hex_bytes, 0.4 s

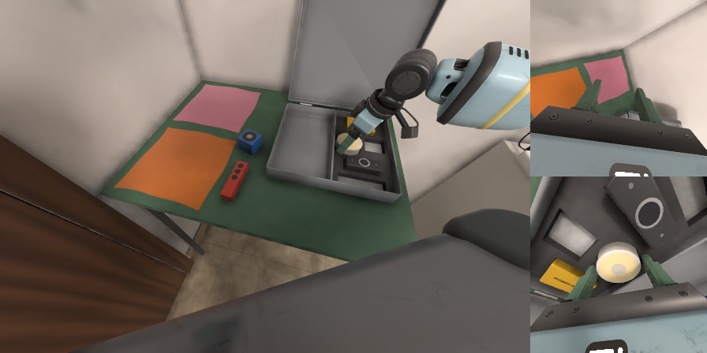R 247 378 394, -15 98 15, -71 0 -70, 80. L -245 20 466, -7 78 62, 67 -42 61, 59. Base. Camera 417, 0 81 58, 100 0 0

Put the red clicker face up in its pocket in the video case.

76C86A630805809856462800800800800800800761800800800
